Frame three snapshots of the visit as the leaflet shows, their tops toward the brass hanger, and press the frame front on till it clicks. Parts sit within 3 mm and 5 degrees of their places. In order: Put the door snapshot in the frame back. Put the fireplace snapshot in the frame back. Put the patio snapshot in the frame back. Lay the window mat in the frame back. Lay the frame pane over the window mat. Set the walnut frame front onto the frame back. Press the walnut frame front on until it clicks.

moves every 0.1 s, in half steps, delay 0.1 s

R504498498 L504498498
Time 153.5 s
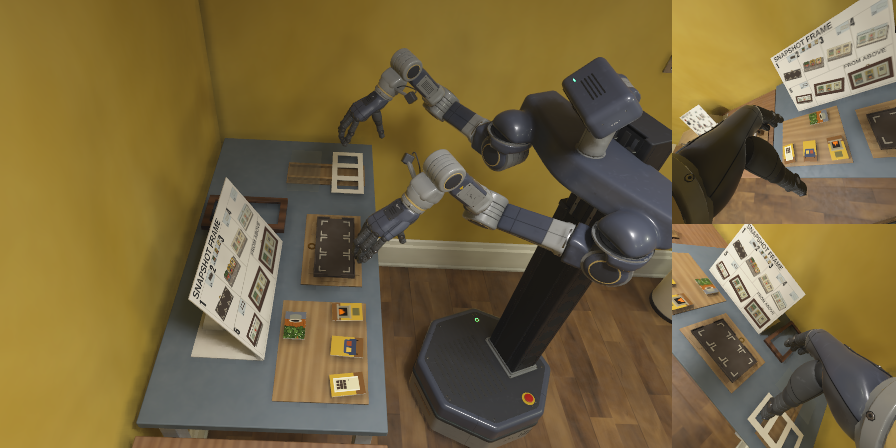C546 R530707536500600500406500465096t515488623i521606624m504606625r487607622l472604602e596706588 L537707431500600500594500535096t515512623i521394624m504394625r487393622l472396602e608709468

B504498495
B513492482
B525484465
R492504504 L492504504 B536477451
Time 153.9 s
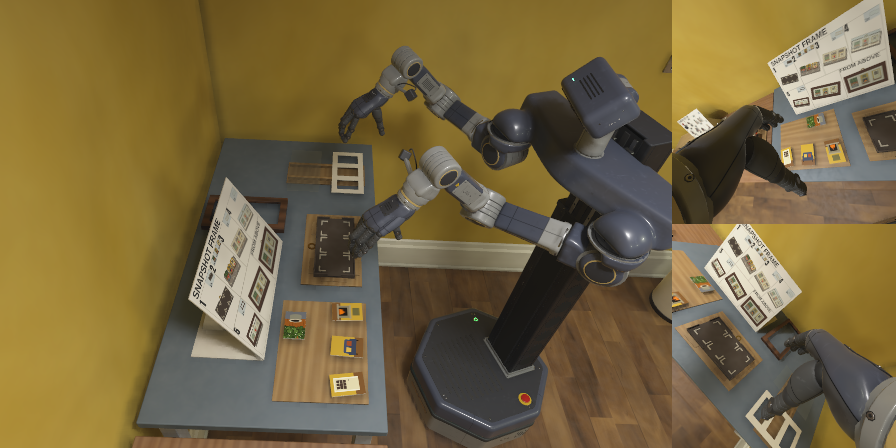C546 R530706541500600500405500469096t515488623i521606624m504606625r487607622l472604602e596706590 L532706436500600500595500531096t515512623i521394624m504394625r487393622l472396602e605709470

B543471440
B547468434
B547468434
B543471439
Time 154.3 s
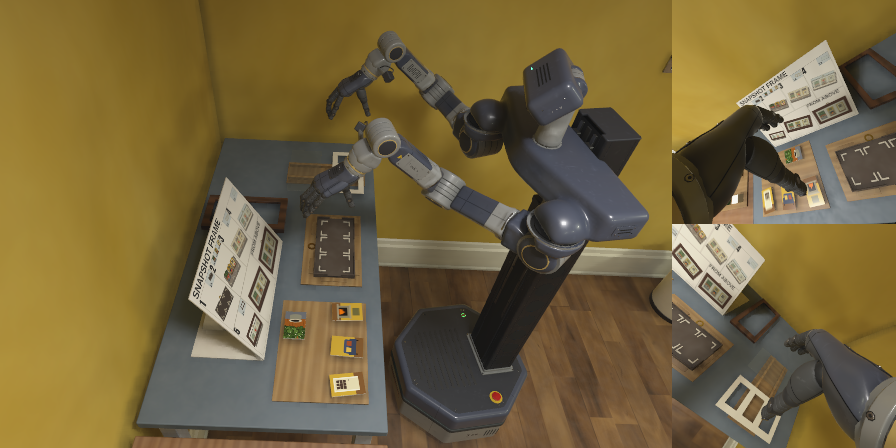C546 R519707577501600500401501489096t515488623i521606624m504606625r487607622l472604602e596706611 L499707473501600500599499511096t515512623i521394624m504394625r487393622l472396602e578709492

B536476449
B526482463
B514490479
hold
